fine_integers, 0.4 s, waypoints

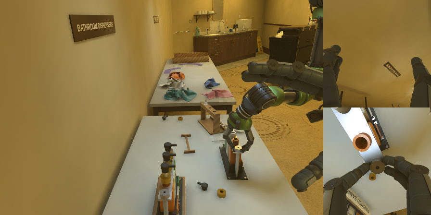R 425 -37 148, -1 0 -100, -93 36 1, 24, tips 0 -21 143, 12 19 145, -12 20 146. L 511 496 521, 96 28 -8, -25 64 -73, 126, tips 0 75 145, 12 -74 147, -12 -74 147. Base. Camera 626 767 653, 11 -92 -37, -99 -10 -7
42514,-3749,14785,17663,-25825,-73,2360,0,-2143,14338,1151,1894,14510,-1152,1960,14557,51135,49553,52116,-8742,14217,-4013,12610,0,7517,14544,1151,-7408,14654,-1151,-7408,14654,0,0,0

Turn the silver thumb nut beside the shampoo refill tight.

42622,-3767,14873,25384,-18554,-17,2237,0,-1997,14339,1151,1840,14495,-1152,1929,14535,51187,49600,52081,-8800,14230,-4068,12610,0,7519,14542,1151,-7410,14652,-1152,-7410,14652,36,-42,-1
